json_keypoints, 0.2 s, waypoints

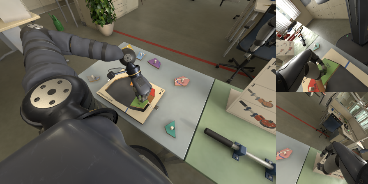R 611 13 331, 0 0 -100, 100 0 0, 12, tips 15 28 124, 16 66 126, 6 43 74, -10 40 66, -21 39 60. L 318 254 71, 0 1 -100, 7 100 0, 2, tips 15 -34 125, 16 -59 125, 6 -45 66, -10 -42 59, -22 -40 54. Base. Head 45 55. Camera 101 51 560, 40 41 -82, 71 -70 0
{"right": {"points": [611.2, 12.7, 451.1, 595.1, 12.7, 331.1, 627.0, 12.7, 331.0], "thumb": [15.1, 27.6, 124.1], "index": [15.6, 65.5, 125.8], "middle": [6.3, 43.5, 74.3], "ring": [-9.9, 40.4, 65.8], "little": [-21.3, 39.0, 59.6]}, "left": {"points": [318.2, 253.0, 190.8, 318.4, 264.8, 70.9, 317.0, 242.4, 70.8], "thumb": [14.8, -34.2, 124.7], "index": [15.8, -58.7, 125.4], "middle": [6.0, -44.7, 66.3], "ring": [-9.8, -41.6, 59.3], "little": [-21.8, -40.3, 53.6]}, "base": [0.0, 0.0, 0.000], "head": [0.789, 0.962]}

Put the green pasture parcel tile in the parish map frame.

{"right": {"points": [610.6, 12.8, 451.4, 594.5, 12.8, 331.5, 626.5, 12.8, 331.4], "thumb": [15.2, 27.2, 125.0], "index": [15.5, 65.5, 125.8], "middle": [6.3, 43.5, 74.4], "ring": [-9.9, 40.5, 65.8], "little": [-21.0, 39.0, 59.7]}, "left": {"points": [315.6, 250.2, 179.7, 316.7, 260.3, 59.7, 315.0, 239.9, 59.7], "thumb": [16.0, -41.7, 122.6], "index": [16.8, -52.1, 123.5], "middle": [5.9, -44.6, 66.0], "ring": [-9.9, -41.1, 60.0], "little": [-21.4, -40.5, 54.2]}}
